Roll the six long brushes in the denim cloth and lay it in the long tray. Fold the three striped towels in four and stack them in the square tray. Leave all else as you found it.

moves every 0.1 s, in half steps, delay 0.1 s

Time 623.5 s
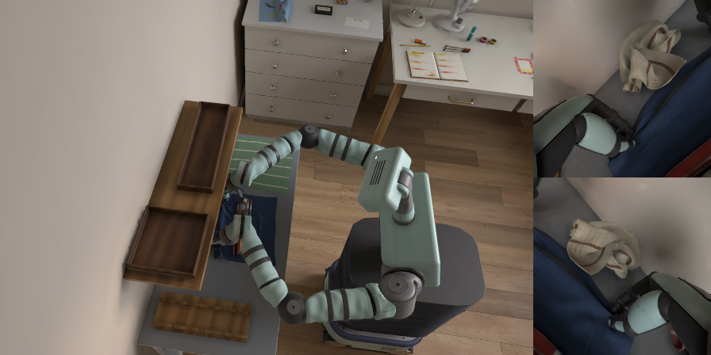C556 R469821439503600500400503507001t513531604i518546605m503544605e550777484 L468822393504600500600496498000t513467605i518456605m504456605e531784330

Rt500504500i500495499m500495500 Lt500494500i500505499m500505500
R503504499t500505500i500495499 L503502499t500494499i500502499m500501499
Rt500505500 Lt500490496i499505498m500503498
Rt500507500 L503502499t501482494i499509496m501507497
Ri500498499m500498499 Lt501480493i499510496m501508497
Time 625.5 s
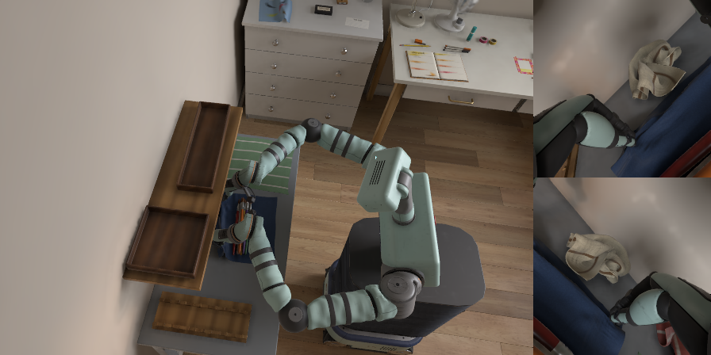C556 R472815439491600501401491507000t512537605i516542605m504537604e553774490 L471815393492600501600509495000t513466606i517461605m505459607e531783324

L503498499
Ri501499500
hold
Rt501504499i500499500m500500499
Ri500498499m500499499
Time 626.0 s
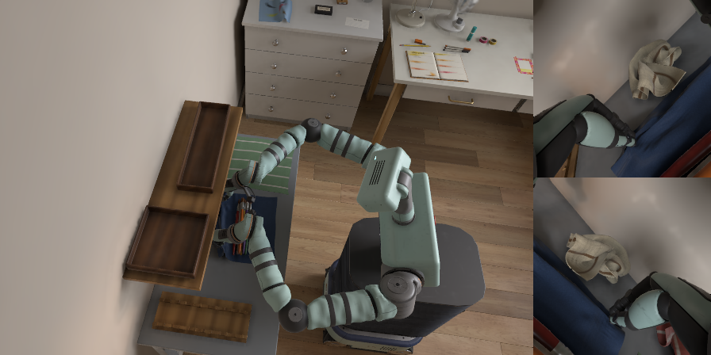C556 R472815439492600501401491507000t512535605i518543606m503542605e553774490 L471815393492600501600508495000t513466606i517461605m505459607e531783324

Rt501505499
hold
Ri499497499
Ri499497499
Ri499497499
Rt501503499
Ri500498499
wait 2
Rt501504498i500497499
hold
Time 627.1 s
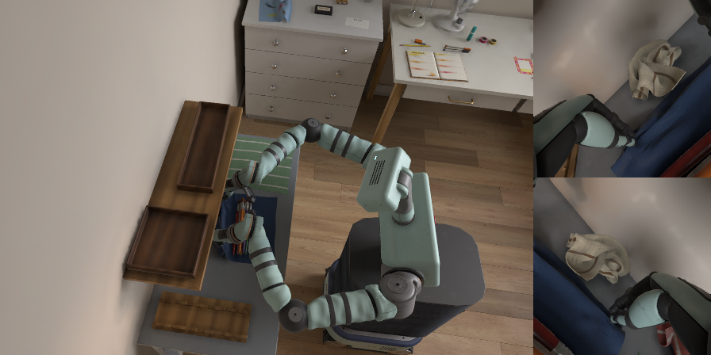C556 R472815439492600501401492507000t512536604i519543605m503542605e553774490 L471815393492600501600508495000t513466606i517461605m505459607e531783324

hold
R499502502500500496500m500498500
R496506503499500490500t501502499i500499500m500501500
R497506501499500490500t500495500i500506501m500506501
R498506499499500493500t500489500i500511500m500512500
R501506498t500488500i500514501m500512500
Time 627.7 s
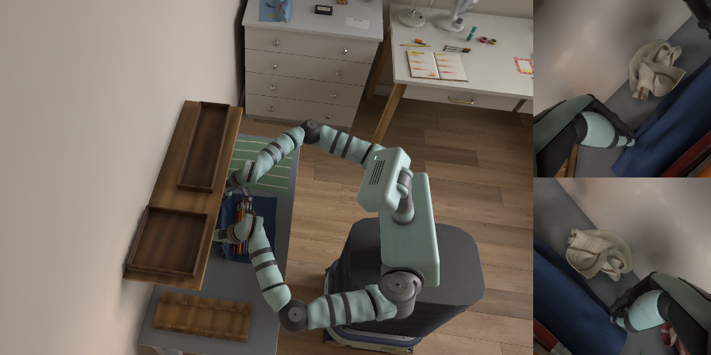C556 R471817439498600500400498507000t512534604i519545606m503544605e552775488 L471815393492600501600508495000t513466606i517461605m505459607e531783324

R503508499i499509499
R502508501
R502508501t501499500i499500499
R503508499
R503506499i500499500
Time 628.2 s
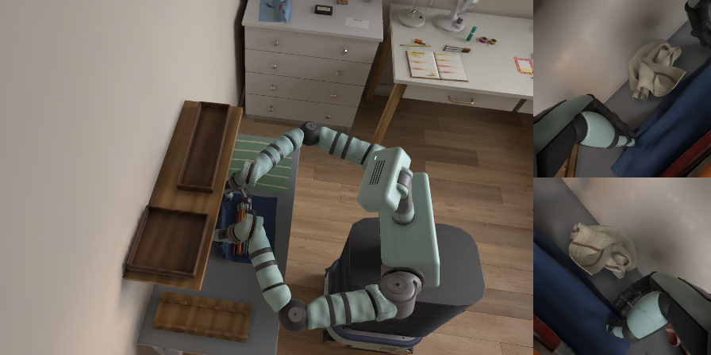C556 R471820439499600500400499507018t512524604i518555605m503555605e551776487 L471815393492600501600508495000t513466606i517461605m505459607e531783324

R503502499
hold
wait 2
R503500499
R503502499
R503502499
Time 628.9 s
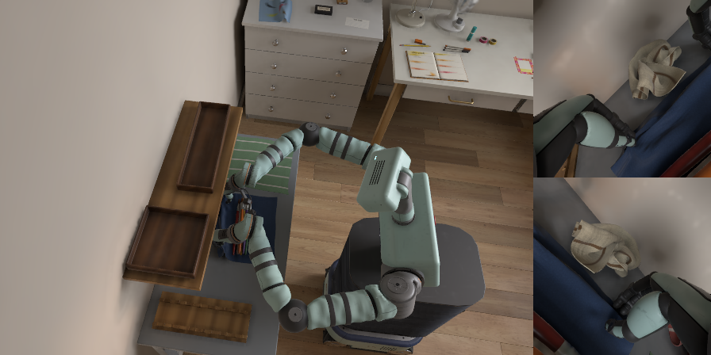C556 R471821439499600500400499507018t513524604i518554605m503555605e551777487 L471815393492600501600508495000t513466606i517461605m505459607e531783324

R503502499
R502504501t500505499i500497499m500498500
Rt501510498i500494498m500497499
Rt501512497i500492498m500496499
hold
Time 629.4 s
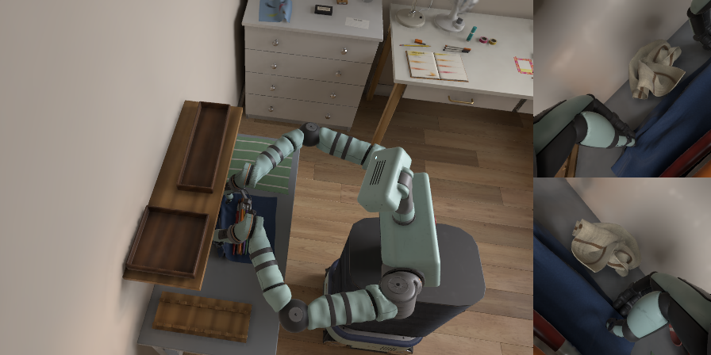C556 R471821439498600500400498507013t513527603i518552604m503553605e551777487 L471815393492600501600508495000t513466606i517461605m505459607e531783325

R503502499t500504499i500498500
Rt500498501i500501501
Rt499496501i500502501m500501501
Rt499496501
Rt499496501i500502501
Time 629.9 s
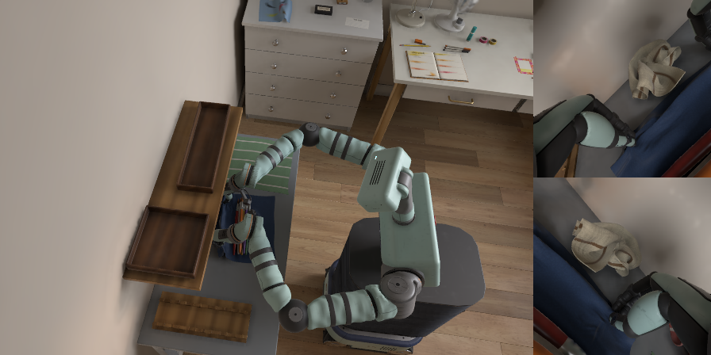C556 R471822439498600500400498507004t514533602i518548604m503550604e551777487 L471815393492600501600508495000t513466606i517461605m505459607e531783325

hold
Rt500499501
Rt500503499i500499500m500499500
R503504499t501508498i500496499m500497500
Rt501509497i500495498m500497499
hold
R503506499m500498500
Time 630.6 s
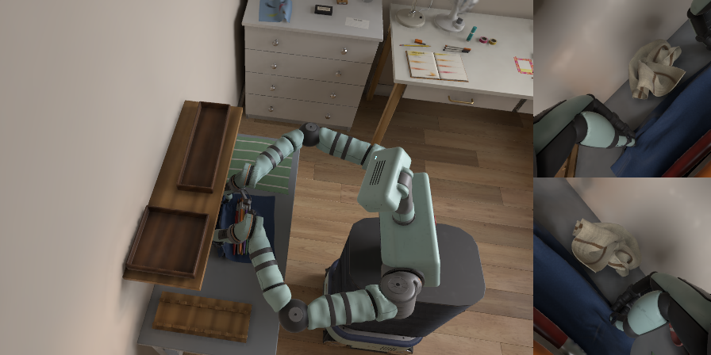C556 R471822439498600500400498507000t513535602i518546604m503548604e551778487 L471815393492600501600508495000t513466606i517461605m505459607e531783325

hold
R504504500
Rt501505498i499496499
R504506500
hold
Ri500495499
Rt501506499m500499500
R504506500
R504506500t501506498i500495498
Rt501507498i499494498m500498500
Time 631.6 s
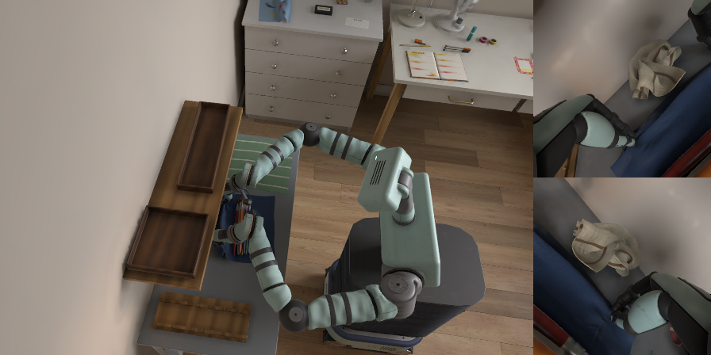C556 R471821439498600500400498507000t513536602i518547604m503546604e552778487 L471815393492600501600508495000t513466606i517461605m505459607e531783325

Ri499493498
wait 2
R503506502t501508497i500492497m501498499
hold
R502498501500500500500
R504494500m500498499
R507492499
R510484499501498503500
R510478499502498505500
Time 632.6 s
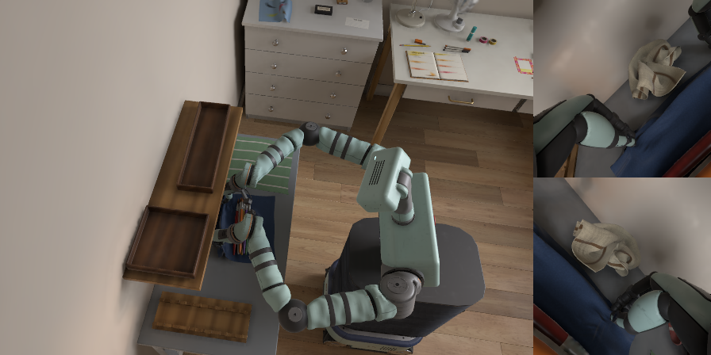C556 R471821439498600500400498507000t513536603i518546605m504545604e552777488 L471815393492600501600508495000t513466606i517461605m505459607e531783325

R508478498502500505500
R508478498500500504500
R507480499500500504500
R507482499
R505488498
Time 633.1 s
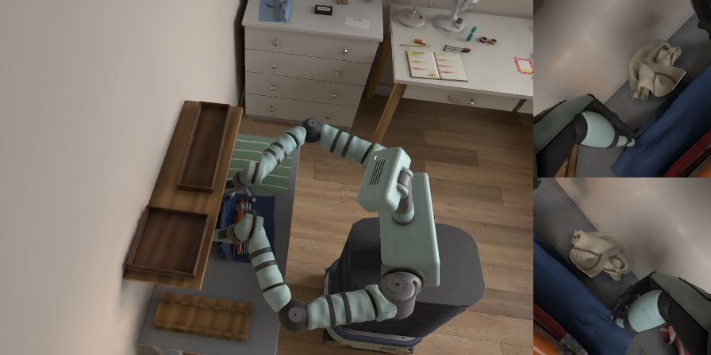C556 R473816439493600501400493506000t513536603i518546605m504545604e553775490 L471815393492600501600508495000t513466606i517461605m505459607e531783324

hold
hold
hold
hold
R510492499501500507500 L511492497500500504500
R520486497500500512500 L520486497500500509500
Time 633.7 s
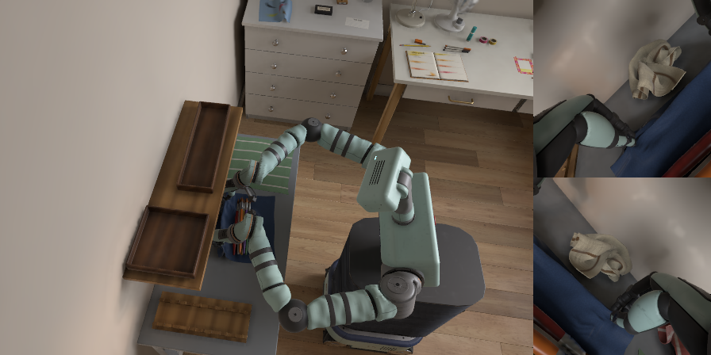C556 R473815438492600501400492506000t513536603i518546605m504545604e553774490 L471815393491600501599509495000t513466606i517461605m505459607e531783324

R524482497500500512500 L526482498500502512500
R527484497500500512500 L527482497500502512500
R527486497501502514500 L527486497499502513500
R528488495501502514500 L527490497499500513500
R527492497500500512500 L528492495500500512500
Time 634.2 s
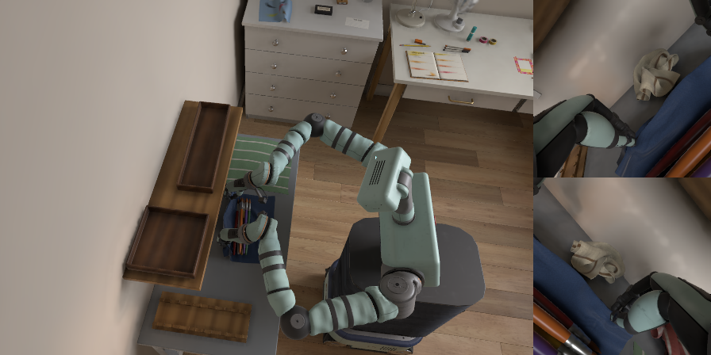C556 R479811438479598502402479507000t513536603i518546605m504545604e556774495 L477811392479598501598521494000t513466606i517461605m505459607e532782320

R530496496500500512500 L528494495499500513500
R530498496501500514500 L530498496501500514500
R530498496501500514500 L530500496502500513500
R530500496502500513500 L530500496500500512500
R530502496500500512500e507506508 L530502496499500513500
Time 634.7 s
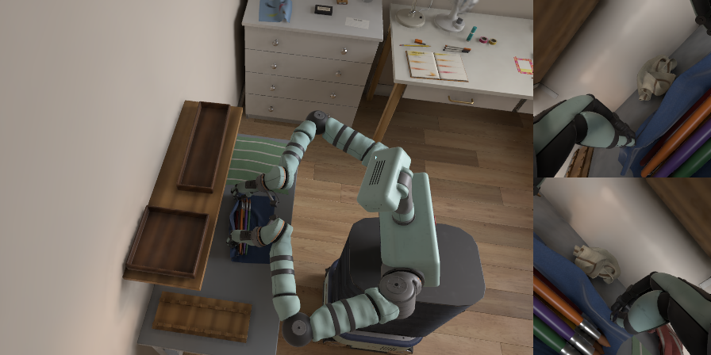C556 R487811437467594502406467507000t513537603i518546605m504545604e559775500 L484811391467594502594533494000t513466606i517461605m505459607e534784315

R528504495500500512500e507506508 L530504496500500512500
R528504495500500512500 L530504496501500510500
R530506496501500510500 L527506497501500510500
R527508497501500510500 L527508497500500509500
R527508497501500510500 L527508497500500509500
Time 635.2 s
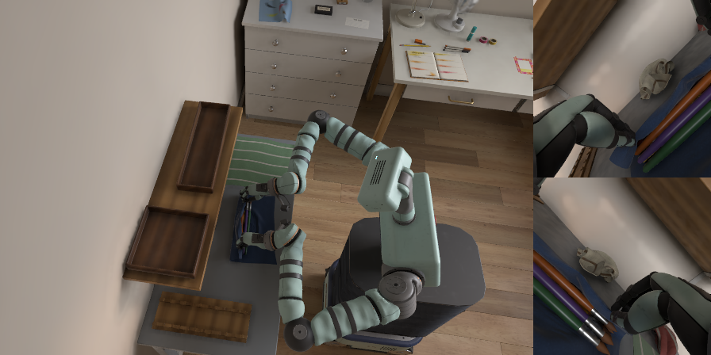C556 R494813436457590503410457506000t513537603i518546605m504545604e562777503 L491813390457590503590543494000t512466606i517461605m505459606e535787313

R528508495500500509500 L527508497501500510500e501510498
R525506496500500509500 L527506497501500510500
R523506496501500507500 L523506496500500509500
R514502496 L514502499
hold
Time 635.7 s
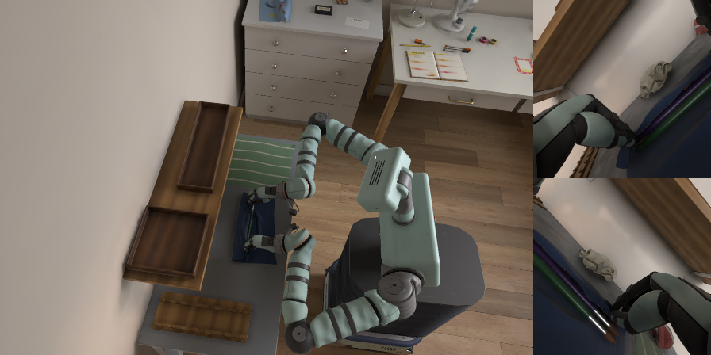C556 R500815435450587503414450506000t513537603i518547605m504545604e563782504 L497815390450586503586550494000t512466606i517461605m505459607e536791312

hold
hold
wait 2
R510498499 L507500499
R517500498501502503500 L513502498500502500500
R520502497501504503500e497502496 L515502497500504500500
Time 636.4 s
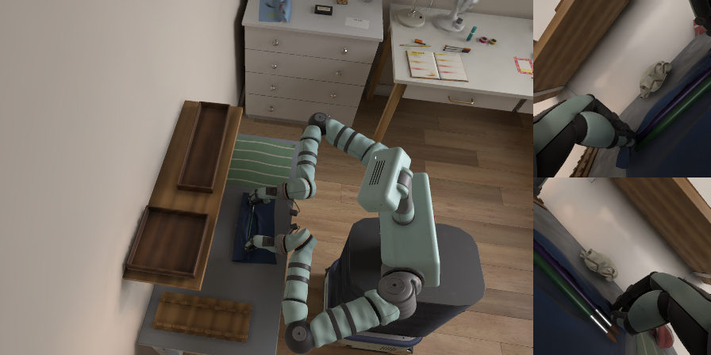C556 R500815435450587503413450506000t513537603i518547605m504545604e563782504 L497815390450586503586550494000t512466606i517461605m505459607e536791312

R521504496500504500500 L515502497
R520504497 L514504496500502500500
R520506497499502497500 L513506498
R517508498500502496500 L514508499499502497500
R515508497 L514508499500502496500
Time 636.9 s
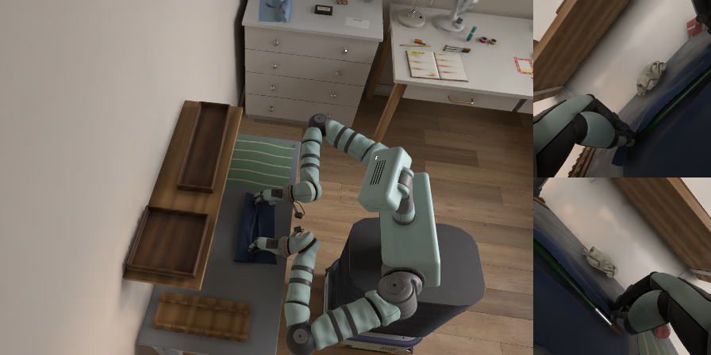C556 R505817434450587504414450508000t513537603i518547605m504545604e563783503 L501817389450587504586550492000t512466606i517461605m505459607e537792311

R515508497499500497500 L515508497500500496500
R515508497500500496500 L514508499
R510504499 L509504500499500497500
hold
hold
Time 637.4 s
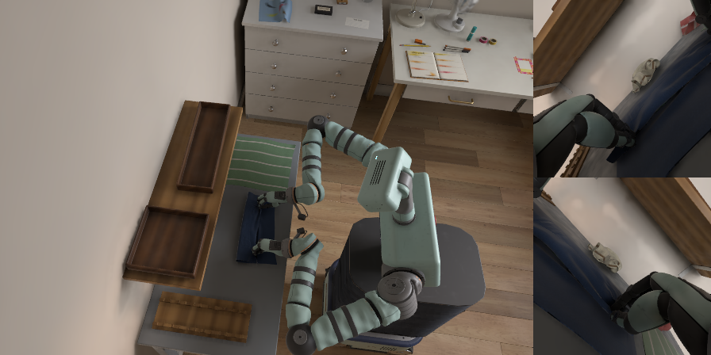C556 R508820434453588505412453509000t513537603i518547605m504545604e562785503 L504820389453588504588547491000t512466606i517461605m505459607e537794310

L503496499
hold
R501498498
R496498500500500496500 L498496499500500496500
R490496501499498490500 L495496502500498491500
R488496500498498487500 L492496502500498488500
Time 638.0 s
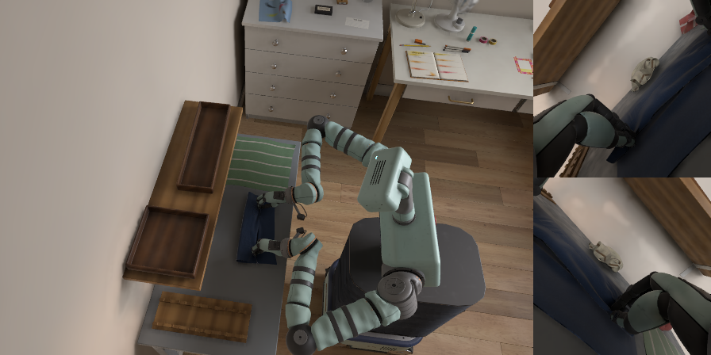C556 R507820434455589505411455509000t513537603i518547605m504545604e562785503 L503820389455589504589545491000t512466606i517461605m505459607e537794310

R488496500500498488500 L492496502500498488500
R487496502500498488500 L493494501500498488500
R487496502498498487500 L493494501500498488500
R489496503497498489500 L493496501500498488500
R487496502499498490500 L493496501500498488500
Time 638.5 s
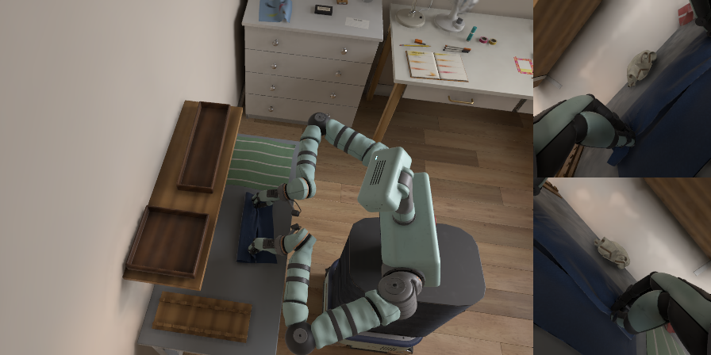C556 R504820434466594502406466507000t513537603i518547605m504545604e562781503 L501820389466594503594534493000t512466606i517461605m505459607e536791311

R488496500500498488500 L492496502498498487500e495486504
R488496500500498488500 L493496501499498490500
L497496501498500495500
hold
hold
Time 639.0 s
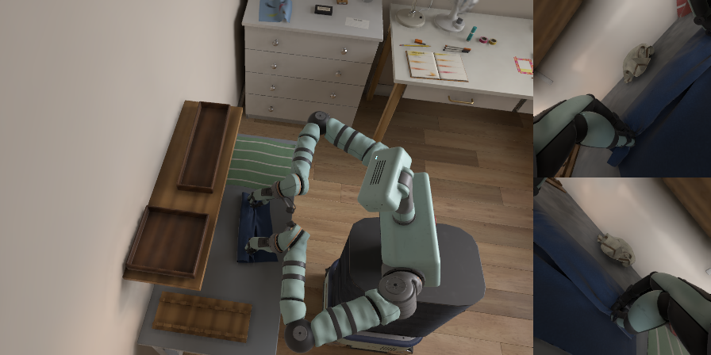C556 R501820435474597501404474506000t513537603i518547605m504545604e562779503 L499820389474596501596526494000t512466606i517461605m505459607e535788312

Rt501507497 Li499509496
Rt501503499i500495499m500500499 Lt501487495i500504498m499503497
Rt500496501i500501500m500504501 Lt501498498i500495500m499495498
Rt500491502i500504501m500506502 Lt500506499i500490501m499490499
Rt500491502i500506501 Lt501508499i500487501m500490499
Ri500506501m500504501 Lt501508499i500492500m500492500
Ri500503500 Lt500504500
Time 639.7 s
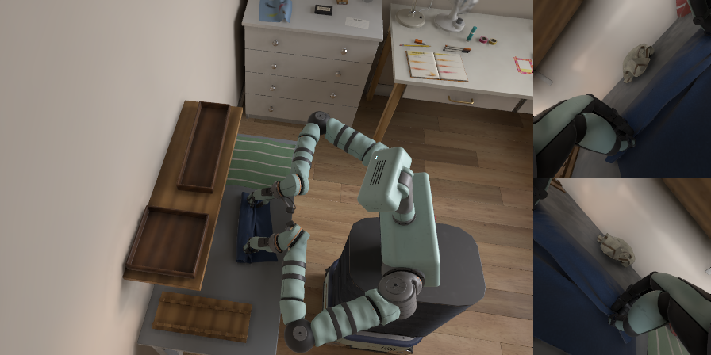C556 R501820435474596501404474506007t513530604i518549605m504550605e562779503 L499820389474596501596526494004t512469605i518452605m503452605e535788312

Lm500499501
hold
hold
Ri500499500
hold
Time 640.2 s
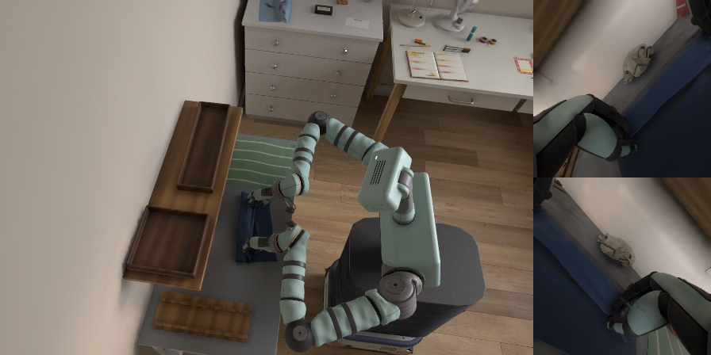C556 R501820435474596501404474506012t513527605i518551605m504551605e562779503 L499820389474596501596526494012t512473605i518449605m504449606e535788312

hold
R504484500499498497500 L504486497501502498500
R507472499500494496500 L508474498500506496500
R515464502501490494500 L516464495499510493500
R519464506500486491500 L523464495498516492500
R514474508501478494500 L521474496497522494500
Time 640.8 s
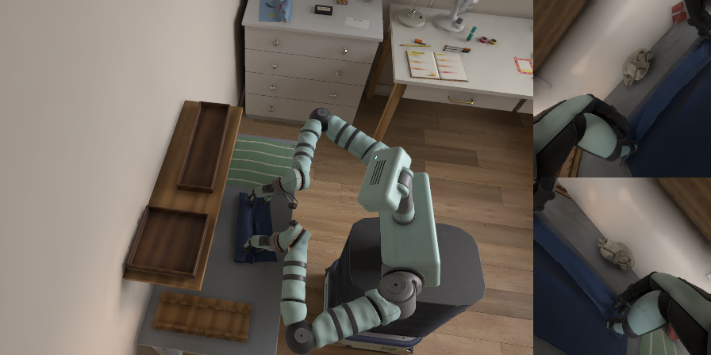C556 R503815435477597500403477501012t513527605i518551605m504552605e563776504 L501815389478597502597522488012t512473605i518448605m504449606e536785311

R508488507503470495500 L512486495496528495500
R507494504503466495500e521494521 L509494496496532495500
R507496504505468496500 L508496498497532496500
R507496504505468496500 L509494496497532496500
R506494506503468495500 L512492495496532495500
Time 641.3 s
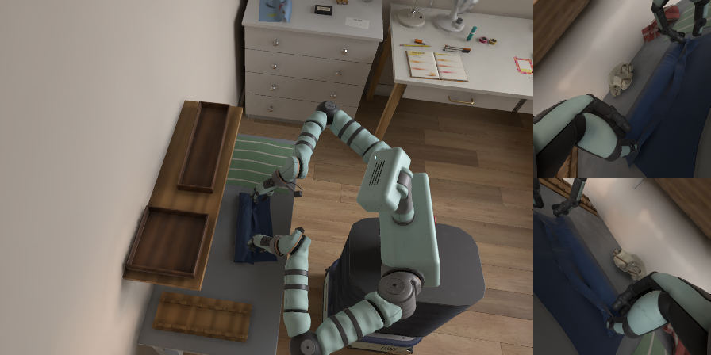C556 R506813437483598498405483473012t513527605i518551605m504552605e569773510 L504812388483598504590517461012t512473605i518448605m504449606e538785304

R508494507503466495500 L514496496496532495500
R510496508503466495500 L511496497497532496500
R508496507505468496500 L514496496496532495500
R508496507505468496500 L514496496496530495500
R510496506503466495500 L514498496496530495500
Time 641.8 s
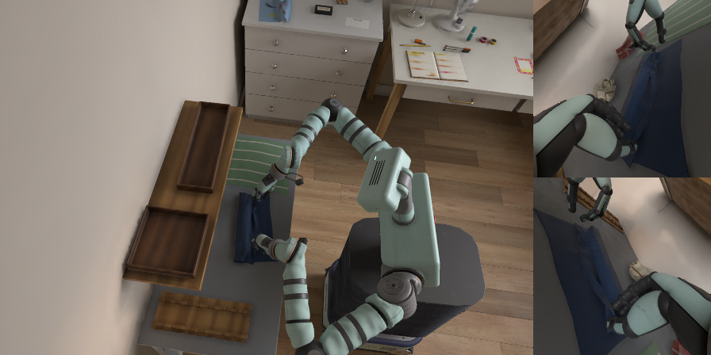C556 R507812438488599497418488444012t513527605i518551605m504552605e574772514 L508812387488599505575512435012t512473605i518448605m504449606e542785298

R510496508502468497500 L514496496497532496500
R508496507504468497500 L514496496497532496500
R509496505505466496500 L515496494496532495500
R508496507503466495500 L515498494495532497500
R510498508503468495500 L514498496495532497500
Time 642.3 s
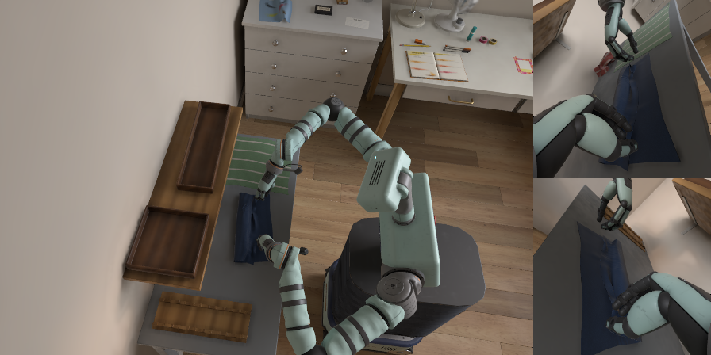C556 R509812440493600497439493421012t513527605i518551605m504552605e575773515 L511812386493600504553507415012t512473605i518448605m504449606e544785295

R510498508505468496500 L514496496496532495500
R510496508505466496500 L514496496496532495500
R510496506505466496500 L514496496496532495500
R509498505504468497500 L514496496496530495500
R506498506502474497500 L511498497497526496500
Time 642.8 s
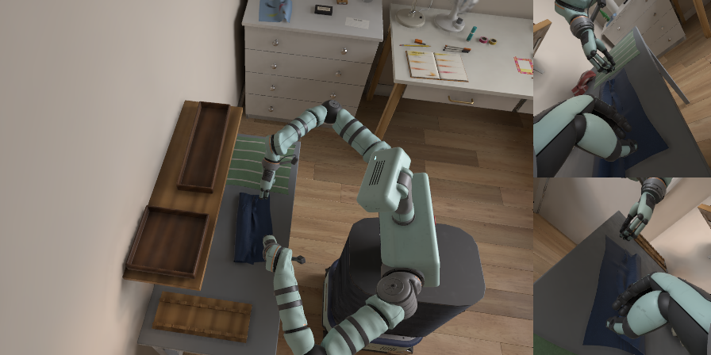C556 R512812442498600499466498406012t513527605i518551605m504552605e573775514 L514812385498600501525502403012t512473605i518448605m504449606e544786295

R507496504502480497500 L510498499498520499500
L505496498498510499500
L504496497
hold
hold
